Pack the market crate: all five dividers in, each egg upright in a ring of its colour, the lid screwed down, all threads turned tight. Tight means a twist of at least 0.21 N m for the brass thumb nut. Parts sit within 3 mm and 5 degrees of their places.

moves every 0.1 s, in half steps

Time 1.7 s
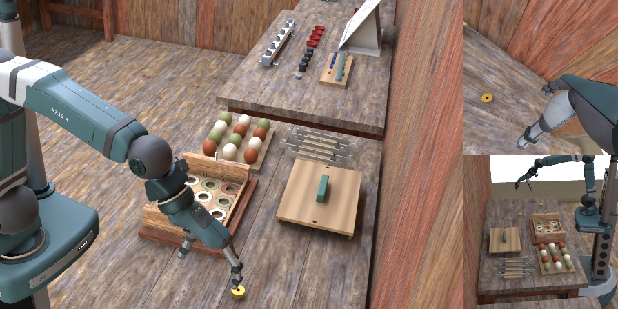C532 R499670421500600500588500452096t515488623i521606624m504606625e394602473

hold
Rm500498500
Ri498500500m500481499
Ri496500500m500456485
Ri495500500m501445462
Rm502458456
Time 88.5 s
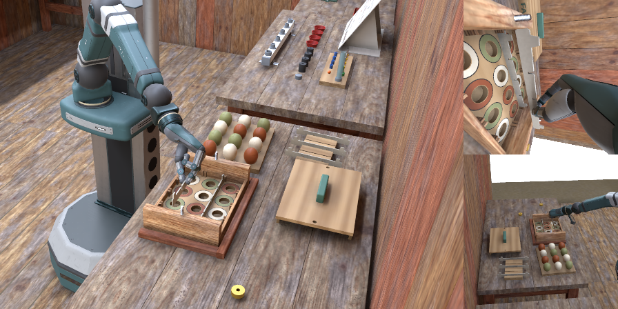C532 R481687514490568428595484471000t516541624i517554625m506545563e414617625

R502510501
R502512501498500499500
R502512501
R502510501
R500510500
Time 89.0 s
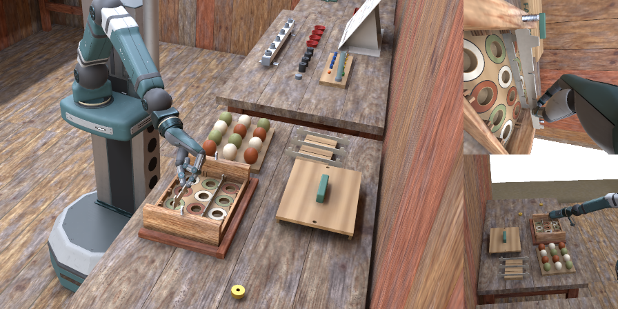C532 R482690514490568427595483472000t516541624i517554625m506545563e415618625

R500510500
R500512500
R499512502
R499510502
R500510500
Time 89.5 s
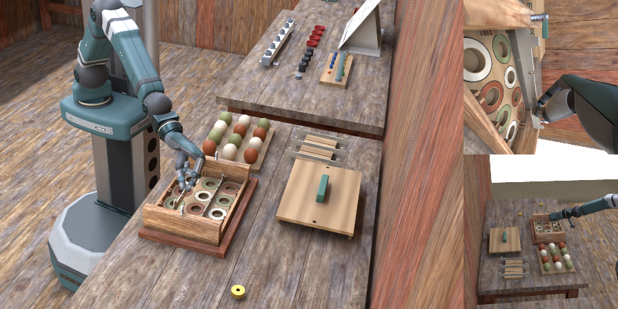C532 R481693514490568427595484472000t516541624i517554625m506545563e415619624

R500510500
R500510500
R500510500
R500512500
R500512500
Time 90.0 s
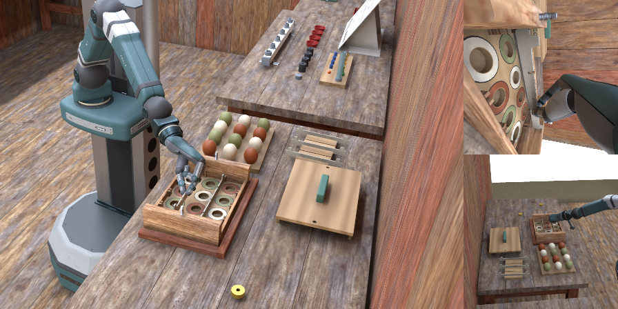C532 R482696514490568427595484472000t516541624i517554625m506545563e416620623

R499510502
R499510502
R500510500
R500510500
R500510500
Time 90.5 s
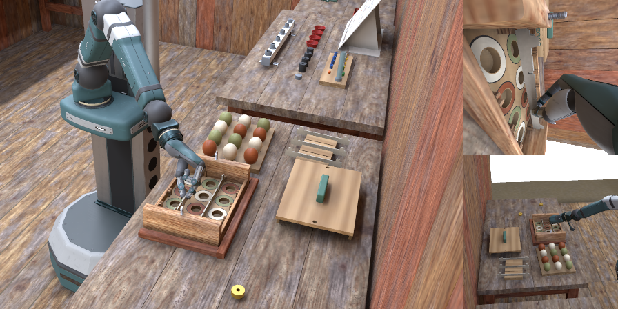C532 R482699514490568427595484472000t516541624i517554625m506545563e416621622

R500510500
R500512500
R500512500
R500510500
R499512502
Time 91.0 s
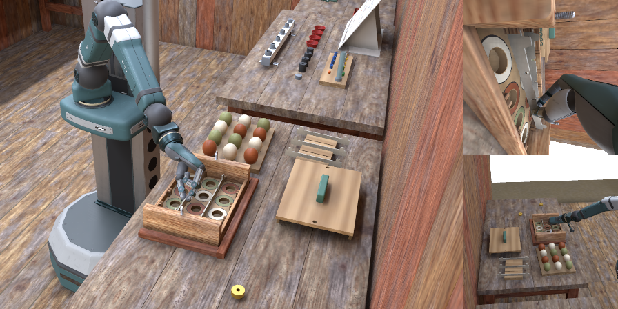C532 R482701514490568427594483472000t515541624i517554625m506545563e417621621

R500516500
R498518499
R501500498500500500500
R500498500
hold
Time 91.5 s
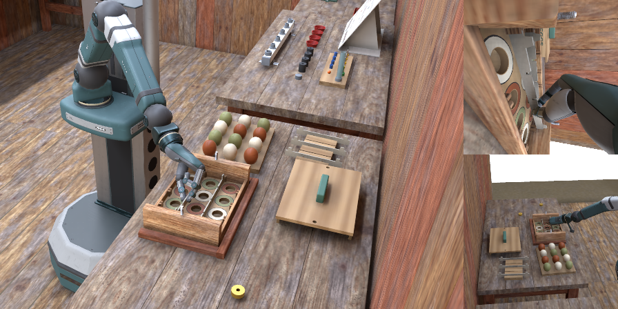C532 R482701514491567427594483472000t515542624i517554625m506545563e417622621

hold
hold
hold
hold
R497500501502500501500
R496498499t504508497
